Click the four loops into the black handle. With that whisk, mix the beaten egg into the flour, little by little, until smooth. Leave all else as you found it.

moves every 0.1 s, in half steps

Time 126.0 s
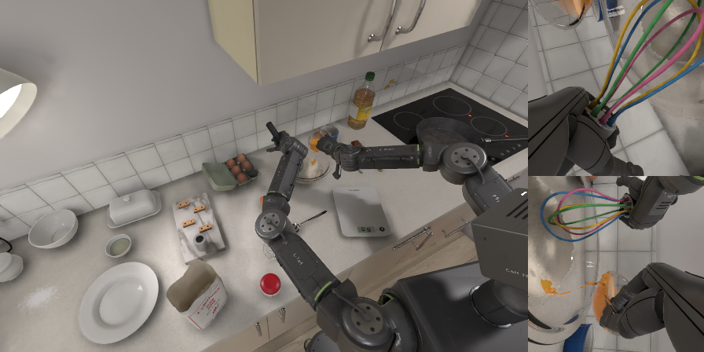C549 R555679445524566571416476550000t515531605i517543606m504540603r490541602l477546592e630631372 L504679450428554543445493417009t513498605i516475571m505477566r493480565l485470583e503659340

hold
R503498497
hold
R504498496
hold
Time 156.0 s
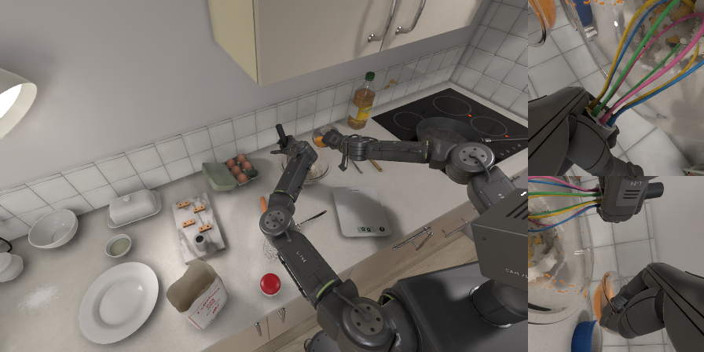C549 R560678449516576563419473552000t515531605i517543606m504540603r490541602l478546592e636632373 L508682448419542541447478418009t513498605i517475571m505477565r493480563l486472582e506660342

L518500482494500494500
L538502470490500487500
L568506477493500476500
L588508500501500467500
L571504542518500473500
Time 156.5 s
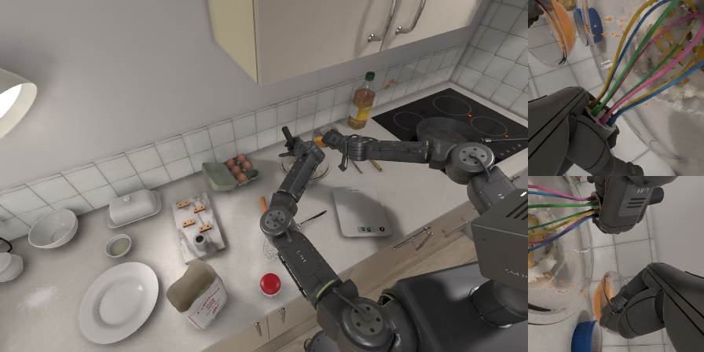C549 R559678449516576563419473552000t515531605i517543606m504540603r490541602l478546592e636632373 L518684446425553540445483418009t513498605i517475571m505477565r493480563l486472582e506660342

L533496578530498487500
L475484574530498510500
L431474544520500528500
L418478486499500533500
L432490438479500527500
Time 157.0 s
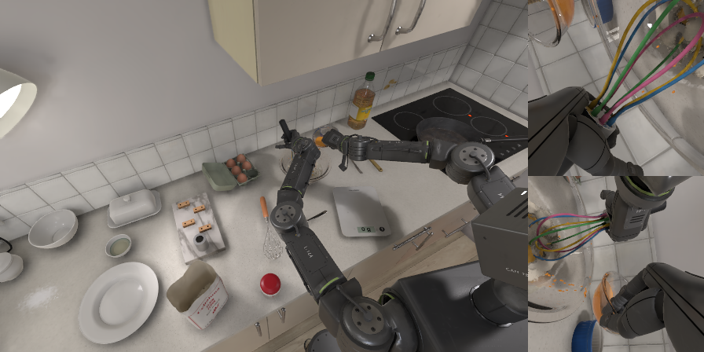C549 R560679449516576563419473552000t515531605i517543606m504540603r490541602l478546592e636632373 L511681455421541545447488416009t513498605i517475571m505477565r493480563l486472582e513659346

L487506414469500506500e439494470
L541514419470500484500
L579514466487500470500
L588510520507500467500
L551500565524498482500
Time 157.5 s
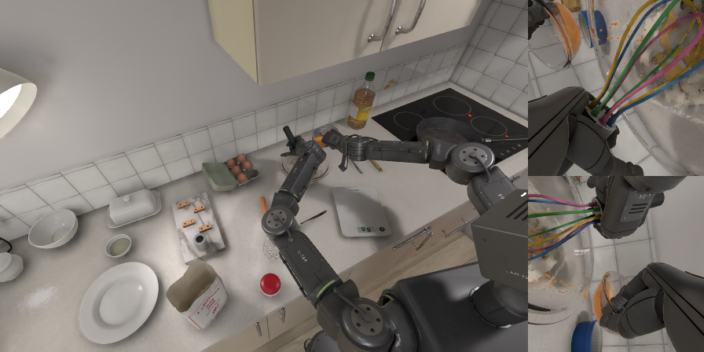C549 R560678449516576563419473552000t515531605i517543606m504540603r490541602l478546592e636632373 L520684448426554541445486418009t513498605i517475571m505477565r493480563l486472582e507660343

L500492585534498500500
L446482557524500521500
R500498494 L415478514508500534500
R492498486503500497500 L424484469492500531500
R483500477506500494500 L449496446482500516500
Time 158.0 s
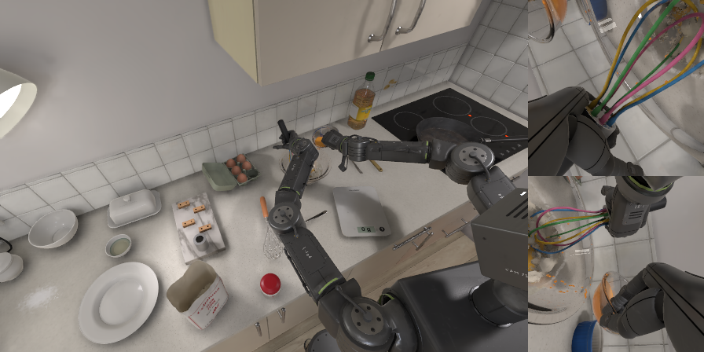C549 R559679448516575564419474552000t515531605i517543606m504540603r490541602l478546592e636632373 L509681454420540544447486416009t513498605i517475571m505477565r493480563l486472582e512659345

R476502473510500490500 L466508449487500487500
R479504473514500486500 L469514466496500465500e456504473
R484504479516500484500 L475510483503500463500
R489502486517500486500 L484504493
R496502490517500486500
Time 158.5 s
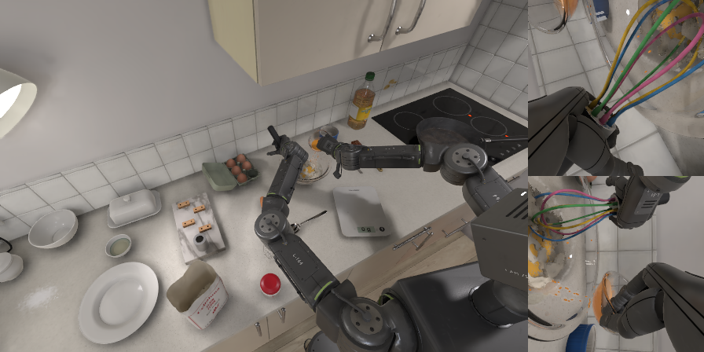C549 R555679445523567570417476550000t515531605i517543606m504540603r490541602l478546592e632632373 L504684449427553544445493417009t513498605i517475571m505477565r493480563l486472582e503660340

R499502493517500486500
R500500494516500484500
R499500493516500484500
R499498493514500486500e483516500
R499500493513500487500
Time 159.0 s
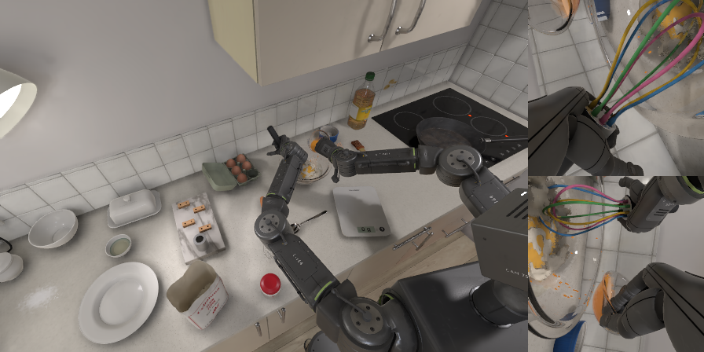C549 R555680444530556577414480548000t515531605i517543606m504540603r490541602l478546592e628633372 L504684449428554544445493417009t513498605i517475571m505477565r493480563l486472582e502660340

R501498496508500492500
hold
R503498497
hold
hold
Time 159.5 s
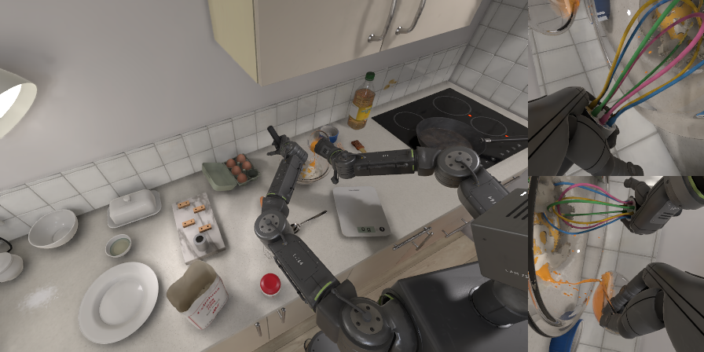C549 R555680444531553578414481547000t515531605i517543606m504540603r490541602l478546592e628634372 L504684449428554544445493417009t513498605i517475571m505477565r493480563l486472582e502660340

hold
hold
hold
hold
hold
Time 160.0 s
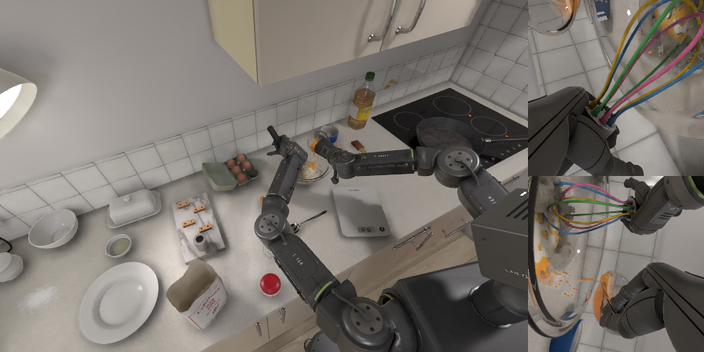C549 R555680444531554578414481547000t515531605i517543606m504540603r490541602l478546592e628634372 L504684449428554544445493417009t513498605i517475571m505477565r493480563l486472582e502660340

hold
hold
hold
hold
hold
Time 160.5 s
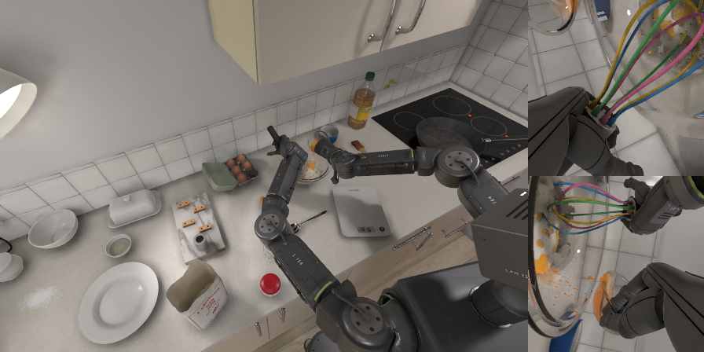C549 R555680444531554578414481547000t515531605i517543606m504540603r490541602l478546592e628634372 L504684449428554544445493417009t513498605i517475571m505477565r493480563l486472582e502660340

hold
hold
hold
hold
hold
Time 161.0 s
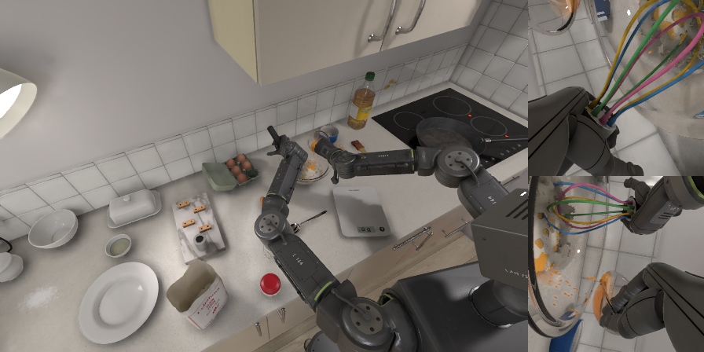C549 R555680444531554578414481547000t515531605i517543606m504540603r490541602l478546592e628634372 L504684449428554544445493417009t513498605i517475571m505477565r493480563l486472582e502660340

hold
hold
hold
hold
R503496497494500506500
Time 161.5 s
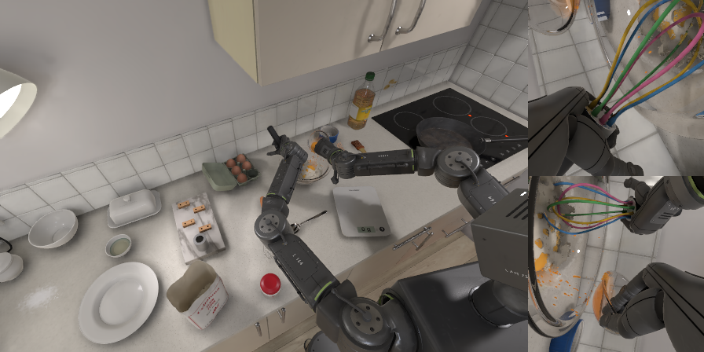C549 R555680444531554578414481547000t515531605i517543606m504540603r490541602l478546592e628634372 L504684449428554544445493417009t513498605i517475571m505477565r493480563l486472582e502660340

R504496499489500511500
R506494497483500520500 L507494496499500507500
R506494497479500524500 L511490494497500514500
R507494499482500521500 L516486493496500518500
R507494501486500514500 L517486492494500520500
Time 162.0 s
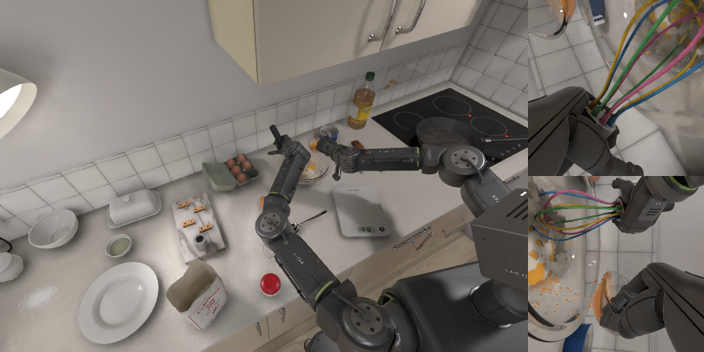C549 R555680444524566571416477550000t515531605i517543606m504540603r490541602l478546592e631634373 L505683449424549543445488417009t513498605i517475571m505477565r493480563l486472582e503660340

R511494506492500508500 L527492479490500518500
R516494510494500506500 L540500466484500513500
R521494516 L564508465484500496500
R525492520 L582512477490500479500
R521494516 L582508517507498473500
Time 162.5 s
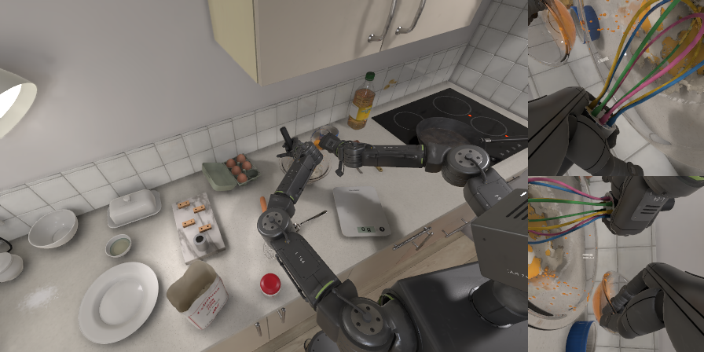C549 R558679447522569569417476550000t515531605i517543606m504540603r490541602l478546592e634634373 L516684444424552539445481419009t513498605i517475571m505477565r493480562l486472582e504660341

L558500555521498479500
L509490576530498496500
L462484569528500514500
L426482528514500528500
L418484480497500534500e465486487
